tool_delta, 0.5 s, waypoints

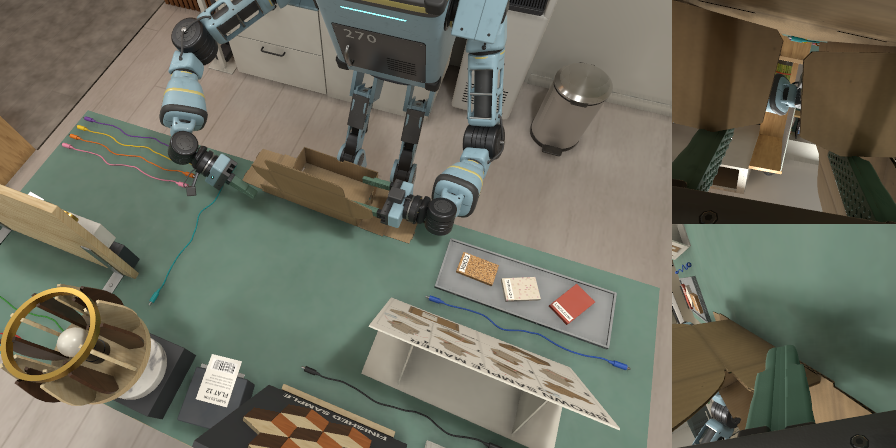R -285 1009 637, 78 52 -36, -49 85 18, 0. L 10 976 607, -91 7 41, -41 -3 -91, 70. Base. Camera 1913, -5 88 47, 100 6 0

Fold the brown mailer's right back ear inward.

R444469526486514481501 L512498502500501499501 B500500500
